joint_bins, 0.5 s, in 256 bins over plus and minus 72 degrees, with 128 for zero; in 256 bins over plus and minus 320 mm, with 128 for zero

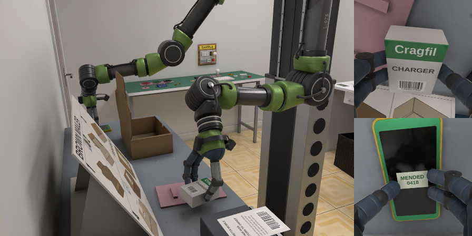R joints 13 32 52 -40 -76 -96, 636 -416 966, 0 0 -100, -2 100 0, 31, tips 0 -24 145, 12 24 146, -12 24 146. L joints -3 -6 106 -41 -91 -80, 472 278 988, 26 2 -97, -9 100 0, 49, tips 0 33 145, 12 -33 146, -12 -33 146. Torso joints 821. Base. Camera 754 809 1376, -37 -87 -32, -91 41 -4

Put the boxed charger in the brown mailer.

128 128 128 128 128 128 69 128 127 128 128 129 128 128 129 128 128 128 128 128 128 128 69 128 128 128 128 128 128 128 128 128 128 128 128 128
